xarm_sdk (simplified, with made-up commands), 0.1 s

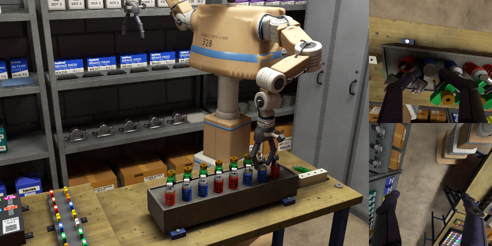R 312 -355 1334, 0 0 -100, 0 100 0, 126, tips 0 -74 146, 0 74 147. L 395 474 968, 0 0 -100, 98 -18 0, 36, tips 0 27 146, 0 -26 146. Base. Camera 1452 1135 1582, -66 -66 -35, -71 71 0
right.set_servo_cartesian([311.8, -354.6, 1333.9, -180.0, -0.1, 179.9])
right.set_gripper_position(850)
right.move_thumb(0.0, -74.4, 146.1)
right.move_index(0.0, 73.6, 146.7)
left.set_servo_cartesian([395.3, 473.7, 967.7, 180.0, -0.2, 79.5])
left.set_gripper_position(244)
left.move_thumb(0.0, 26.9, 145.9)
left.move_index(0.0, -26.0, 146.5)
base.move(0.0, 0.0, 0.0)

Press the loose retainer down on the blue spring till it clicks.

right.set_servo_cartesian([311.6, -354.6, 1334.0, -180.0, -0.1, 179.9])
left.set_servo_cartesian([394.6, 473.1, 972.4, 180.1, -0.1, 79.6])
left.set_gripper_position(245)
left.move_index(0.0, -25.8, 146.3)
base.move(-0.1, 0.1, 0.0)
